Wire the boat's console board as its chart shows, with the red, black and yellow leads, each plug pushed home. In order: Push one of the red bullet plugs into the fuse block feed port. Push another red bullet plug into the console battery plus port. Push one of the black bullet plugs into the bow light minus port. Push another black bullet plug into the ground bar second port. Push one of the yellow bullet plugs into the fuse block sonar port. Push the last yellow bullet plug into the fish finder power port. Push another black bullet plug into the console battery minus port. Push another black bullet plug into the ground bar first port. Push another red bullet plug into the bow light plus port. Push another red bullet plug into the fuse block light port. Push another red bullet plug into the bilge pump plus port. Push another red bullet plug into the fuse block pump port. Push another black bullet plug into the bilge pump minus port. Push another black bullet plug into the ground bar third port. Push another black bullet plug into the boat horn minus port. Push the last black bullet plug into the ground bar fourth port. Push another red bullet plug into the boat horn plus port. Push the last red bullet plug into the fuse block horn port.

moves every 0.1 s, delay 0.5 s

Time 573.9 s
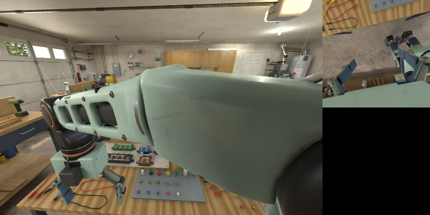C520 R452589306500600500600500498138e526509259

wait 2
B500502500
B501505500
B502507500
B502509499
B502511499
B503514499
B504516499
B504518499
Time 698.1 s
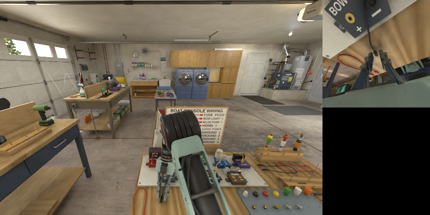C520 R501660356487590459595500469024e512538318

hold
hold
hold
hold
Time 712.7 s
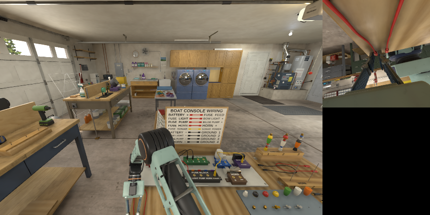C520 R469663320505561421600500507014e496555324

hold
hold
R500497500
R500493500501500500500
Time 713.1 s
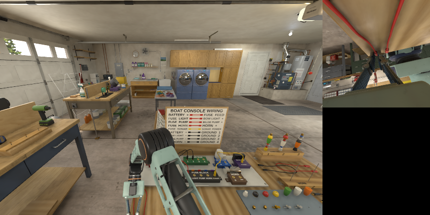C520 R469663320505561421600500507010e496555324

R501485501503501500500
R501479502505502500500
R502474504509503500500
R503470506513504500500
R505469509515505500500
R507471513517505500500
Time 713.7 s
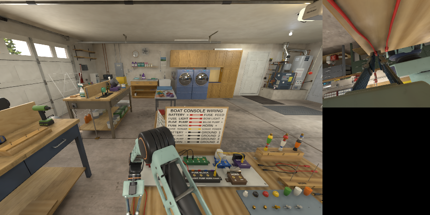C520 R469660320505562422600500507010e496554323

R509474518517505500500
R511475521518505499500
R513479523517506498500
R514482525517506498500
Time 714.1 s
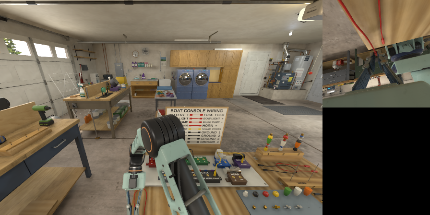C520 R470648322501574433600500501010e501540314

R515484527518505498500
R516486528518505498500
R516489529518506497500
R516491530517506496500
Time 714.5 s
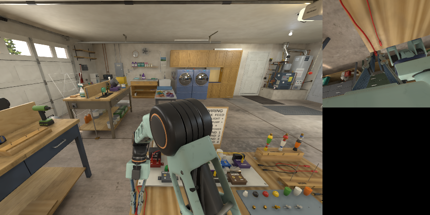C520 R475637331497590456600500492010e508524299

R517493530517505496500
R517495531518505496500
R517496530518506496500
R518499530518506495500
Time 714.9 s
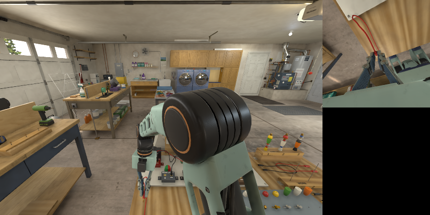C520 R482630343497598482599500483010e514517288

R519501531518506494500
R517503530517505494500
R517506529517505494500
R517510528517506494500e479505501
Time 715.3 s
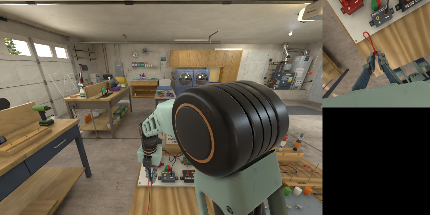C520 R489627356502600508597500475010e517514281

R514514525516506493500e470509503
R511519520515505493500
R508522514512504495500
R505522507507502497500
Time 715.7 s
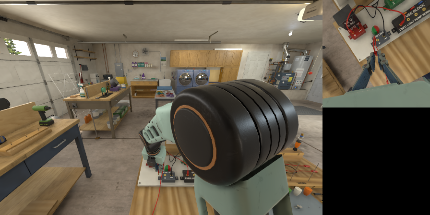C520 R497628370512594533594500466010e517513279

R503520503504501498500
R502517501
R501512500
R501507500
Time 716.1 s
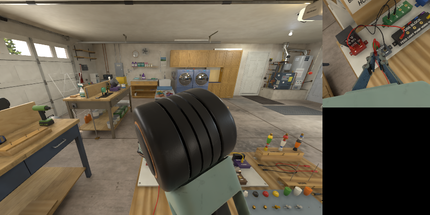C520 R503635380524582552591500459010e505517280

R500504499
hold
R500500500
hold
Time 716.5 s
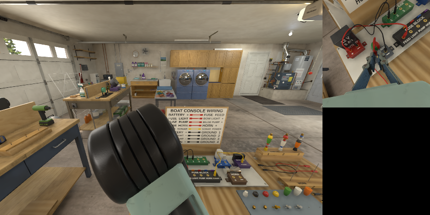C520 R504643381526579556591500458010e493523282

hold
hold
R500502500
R501504500
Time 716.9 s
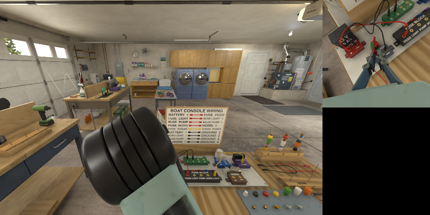C520 R504644381526579555591500457010e491525282

R501505499
R501506499501500500500
R501506499
R500505500
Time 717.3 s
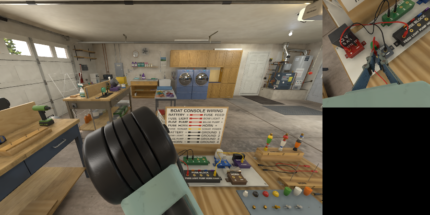C520 R504644381526579555591500457010e491524282

R500504500
R500503500
R500503500
hold
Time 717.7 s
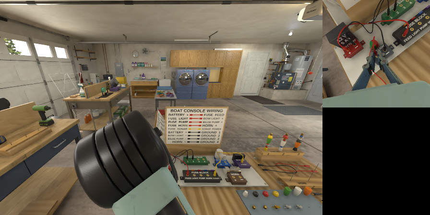C520 R505647381526579556591500457010e488526283

R500502500
hold
hold
R500503500
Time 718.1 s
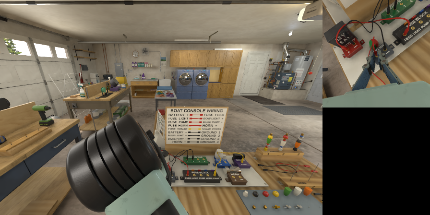C520 R505648381526578556591500457010e486528283

R500506500
R500509500
R500511499
R500515499
R500517499
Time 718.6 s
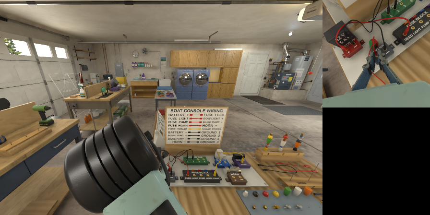C520 R505649381526578556590501457010e485528283

R501513500
R501512500
R501508500497500500500
R501504500
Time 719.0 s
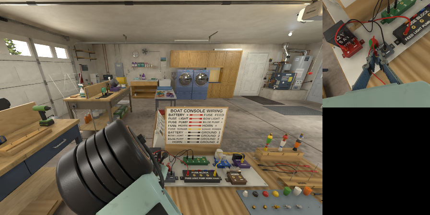C519 R504650381526578557591501458011e482530283

R501500500
R501498501
R501497501
hold
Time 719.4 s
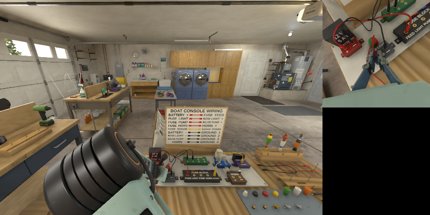C519 R504652381526577558590501457011e479533283

hold
R501500500
R501502500
R500505499
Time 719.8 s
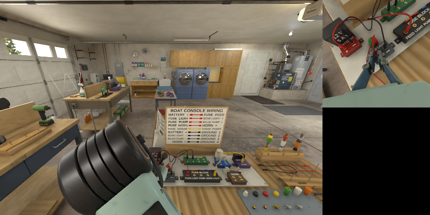C520 R504652381526579556590500457011e483530283

R500508499
R500507500
R500505500
R501502501
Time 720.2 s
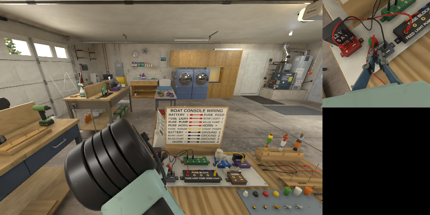C520 R505652381526579556590500457011e483530284

R501500501
R501499501
hold
hold
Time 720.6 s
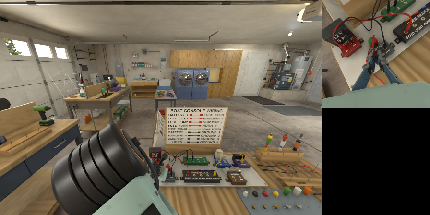C519 R504652381526578557590501457011e481532284

R500500500500500500500
hold
hold
hold
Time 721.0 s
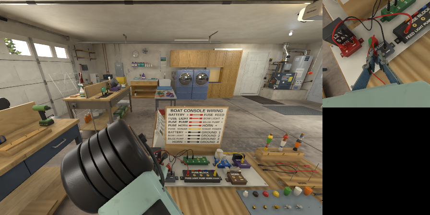C520 R504652381526579556590500457011e483530284

R500500500500500500515
hold
hold
hold
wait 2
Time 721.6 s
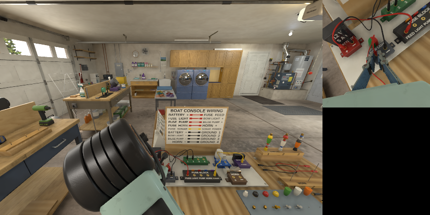C520 R504652381526579556590500457011e483530284

R500499499
R500495499
R499489497
R497484494498500500500
R496482492495500501504
R496482490492500504500
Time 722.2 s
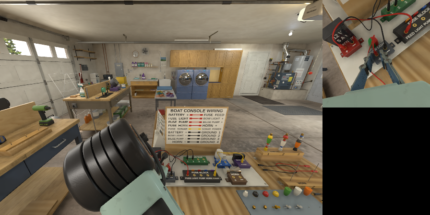C520 R504652381526579556590500457026e483530284

R496484488488500506500
R496488486485500507500
R495493485483500507500
R494496483482499508500
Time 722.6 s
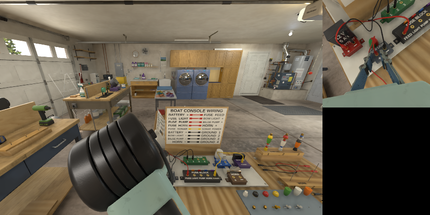C520 R504647379526580555590500457026e488526282

R494498483482499509500
R495499482482500509500
R495501482482500508500
R494502482482499508500
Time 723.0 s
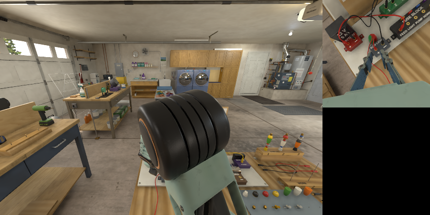C520 R502640374520589541590500457030e508518284

R494502482482499508500
R495502483482500508500
R495502483482500508500
R495503483483500508500
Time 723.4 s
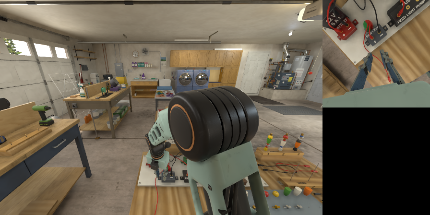C520 R500638366508598516591500458030e517517288

R496504482483500508500
R496505483483500508500
R496505483482500507500
R495506483482500507500
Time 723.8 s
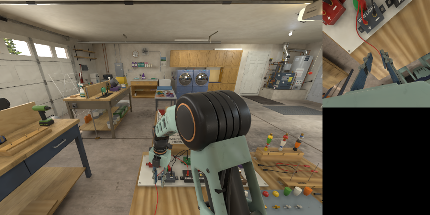C520 R497639358496599489591500459030e520520296

R495507484482499508500
R497508486483499508500
R497511488484500507500
R497514490486500506500
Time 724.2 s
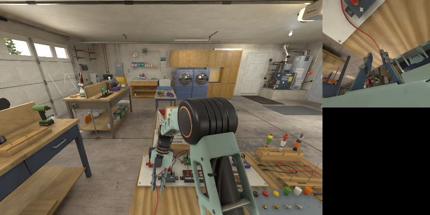C520 R495640351484592465591500459030e523525306

R498516493488500505500
R499517496492500503500
R499515498496500502500
R500511499
